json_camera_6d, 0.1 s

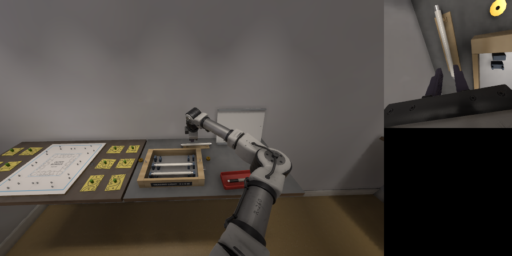R 2 62 800, -3 53 85, 5 85 -53, 24. Base. Camera 590, 0 -84 -54
{"arm": {"position": [0.002, 0.062, 0.800], "rotation": [0.998, -0.028, 0.057, 0.054, 0.846, -0.531], "gripper": 0.024}, "base": [0.000, 0.000, 0.000]}

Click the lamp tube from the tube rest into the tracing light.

{"arm": {"position": [0.009, 0.088, 0.834], "rotation": [0.998, -0.030, 0.057, 0.055, 0.847, -0.529], "gripper": 0.024}, "base": [0.000, 0.000, 0.000]}
